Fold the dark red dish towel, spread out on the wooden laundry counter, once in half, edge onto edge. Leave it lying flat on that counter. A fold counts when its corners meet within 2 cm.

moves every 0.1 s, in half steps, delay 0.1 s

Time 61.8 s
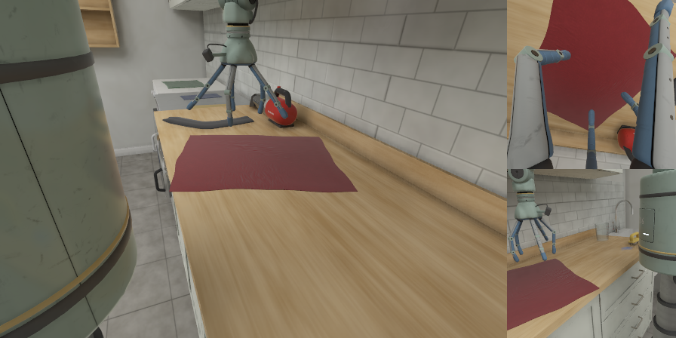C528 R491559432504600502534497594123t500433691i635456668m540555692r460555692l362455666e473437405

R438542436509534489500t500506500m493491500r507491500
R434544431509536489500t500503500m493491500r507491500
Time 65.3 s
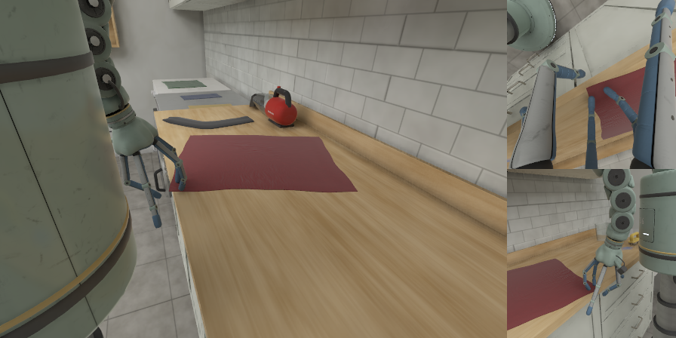C528 R451593392532593516583464542049t500472691i636456668m519526692r482525692l366456670e433472401

R494500498t500505500
Rt500506499m496494499r504495499
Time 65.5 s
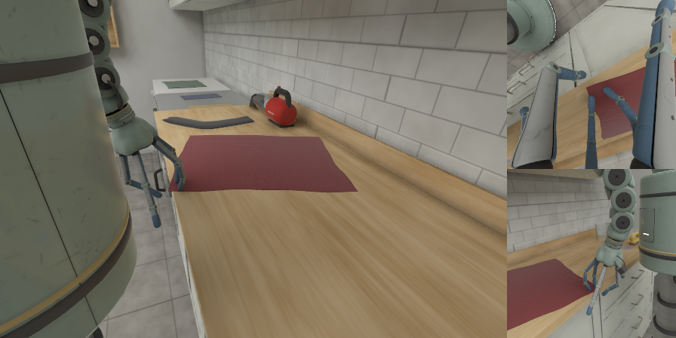C528 R450593392532593516583464542044t500474692i636456668m518524692r483524692l366456670e432472401

R497500498t500506499m496494499r504495499
Rt500505500
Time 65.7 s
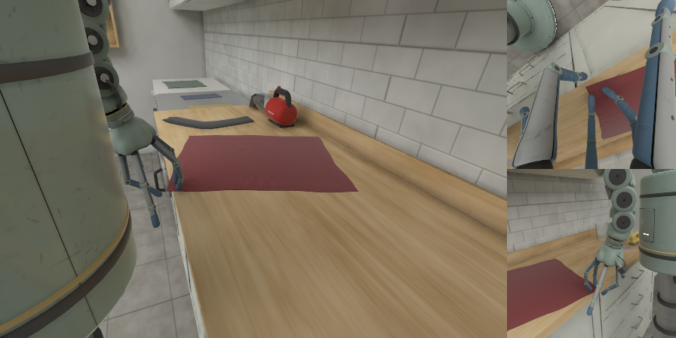C528 R450593392532593516583464542038t500479691i636456668m516522692r484521691l366456670e432472401

R497500498t500504500m496495499r503496500
R500500497t500504500r503496500
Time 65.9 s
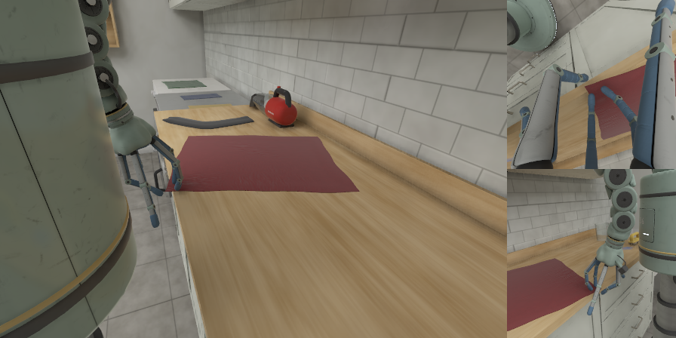C528 R450592391532593516583464542034t500481691i636456668m515521692r485520691l366456670e432472401

R501498498t500504500m496495500r503496500
Rt500504501m497496500r503495500
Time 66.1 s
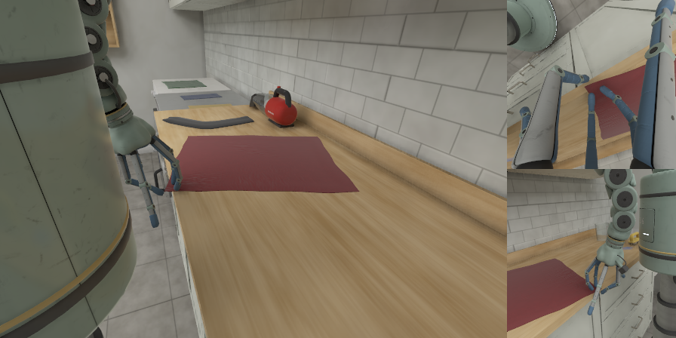C528 R450592391532593516583464542028t500484691i636456668m513518691r487518692l366456670e432472401

R502498501t500504501m497496500r503495500
R502496501t500505500m496495500r504495500
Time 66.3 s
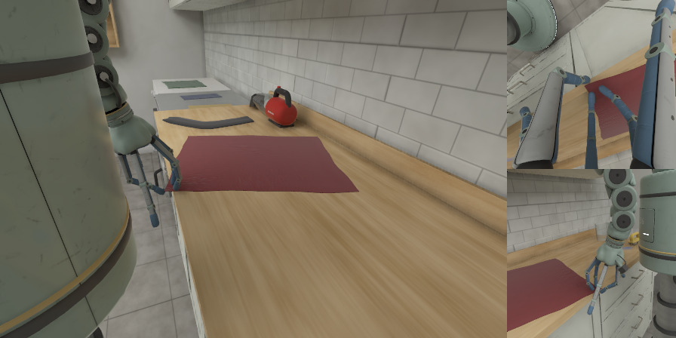C528 R450592391532593516584464542024t500487692i636456668m512516692r488517692l366456670e432471401

R502494501t500506499r504495499
R502494501t500506500m497495500r504495500
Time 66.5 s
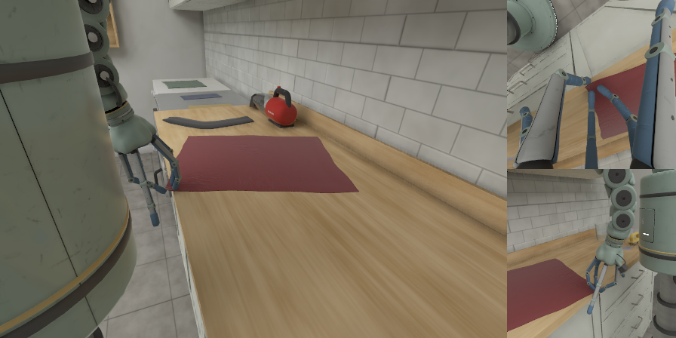C528 R450591391532593516584464542015t500490691i636456668m509513692r491513692l366456670e433471401

R503494502t500505500m496495500r503495500
R503492502t500505500m496495500r503496500
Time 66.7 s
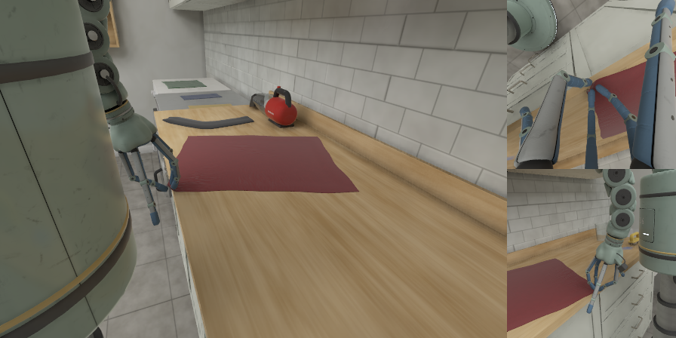C528 R450591392532593516584464542008t500494692i636456668m507510692r493510692l366456670e433470401

R503492500t500505500m496495500r504495500
R501496498t500506499m496495499r504495499
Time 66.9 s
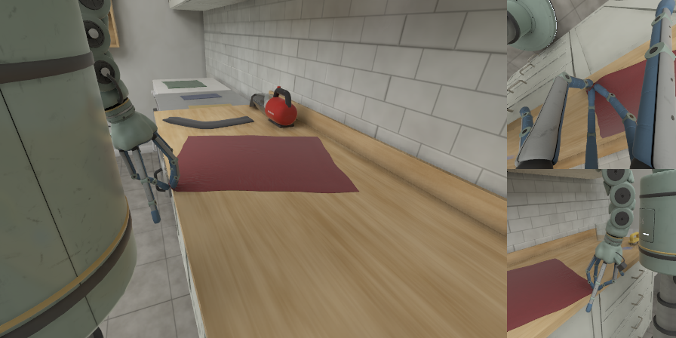C528 R451590392532593516584464542005t500495692i636456668m506508693r494509692l366456670e433469401

R502498501t500507499m495494499r504494499
R503492502498500503500t500503499m495493499r505493499
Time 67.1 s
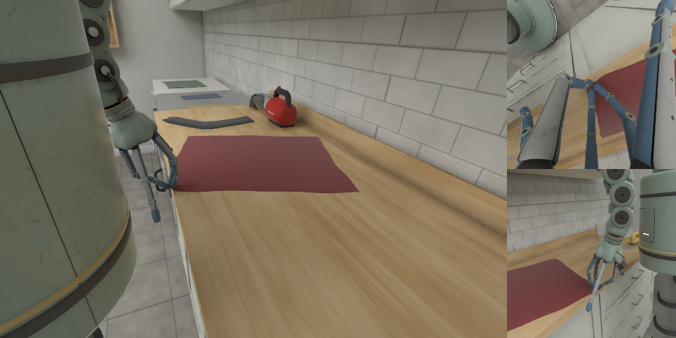C528 R451589392532593516584464542003t500495693i636456668m505507693r494508693l366456670e433469401

R506484502495500506500
R509480502495500509500m494492498r506492498
